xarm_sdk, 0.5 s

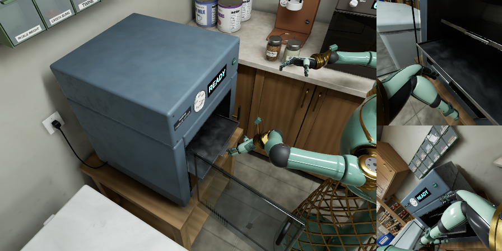R 389 -178 1124, 4 100 -3, 100 -4 1, 81, tips 13 -10 103, 18 89 104, 3 90 105. L 502 69 855, 60 -46 -65, -35 -88 31, 81, tips 13 10 103, 17 -89 104, 3 -89 105. Camera 253 755 1760, 40 -55 -73, -84 -53 -7
right.set_servo_cartesian([389.1, -178.4, 1123.8, 155.5, -88.1, 112.3])
right.set_gripper_position(850)
right.move_thumb(12.6, -10.3, 103.3)
right.move_index(17.8, 89.0, 104.3)
right.move_middle(3.4, 89.6, 105.3)
left.set_servo_cartesian([502.1, 69.1, 855.4, 154.8, -44.1, -3.6])
left.set_gripper_position(850)
left.move_thumb(12.7, 10.3, 103.3)
left.move_index(17.1, -88.7, 104.3)
left.move_middle(3.4, -89.5, 105.3)

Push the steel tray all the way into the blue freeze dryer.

right.set_servo_cartesian([389.1, -178.4, 1123.8, 154.0, -88.0, 113.8])
left.set_servo_cartesian([589.6, 70.5, 853.8, 156.2, -48.7, -9.8])
left.move_index(19.1, -89.8, 104.3)
